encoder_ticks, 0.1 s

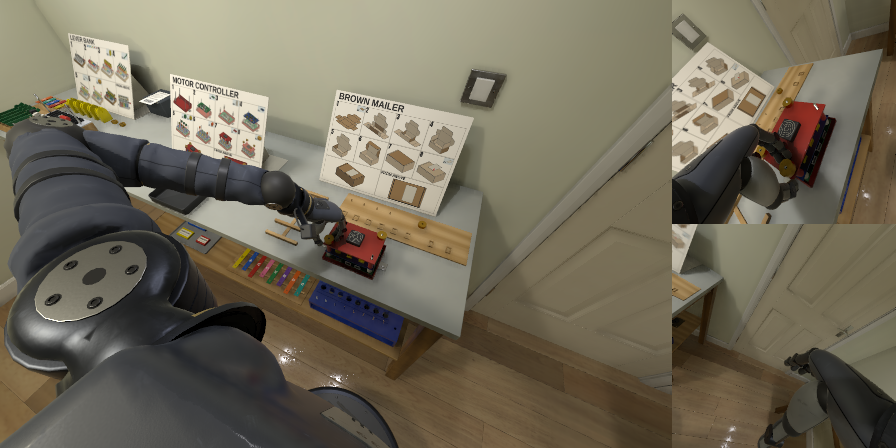R joints -9 64 54 127 79 -105 16, 357 -452 331, 0 0 -100, 100 0 0, 96, tips 15 -12 123, 21 106 124, 4 106 125, -13 107 122, -28 104 102. L joints 85 87 -113 129 50 -38 37, 404 306 92, -3 1 -100, -92 39 3, 30, tips 15 -24 124, 24 -69 126, 7 -70 125, -10 -41 67, -21 -39 60. Torso joints 737. Base. Head 38 50. Camera 110 48 623, 50 40 -77, 62 -78 0
1947,2782,2664,3492,2946,859,2227,96,15,-12,123,21,106,124,4,106,125,-13,107,122,-28,104,102,3021,3032,762,3519,2620,1611,2466,30,15,-24,124,24,-69,126,7,-70,125,-10,-41,67,-21,-39,60,737,0,0,2048,2485,2622

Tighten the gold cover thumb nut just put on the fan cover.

1947,2782,2663,3491,2946,859,2227,96,15,-12,123,21,106,124,4,106,125,-13,107,122,-28,104,102,2985,3000,780,3570,2433,1469,2810,31,15,-24,124,24,-70,126,6,-70,125,-10,-41,67,-21,-39,60,737,0,0,2048,2483,2622
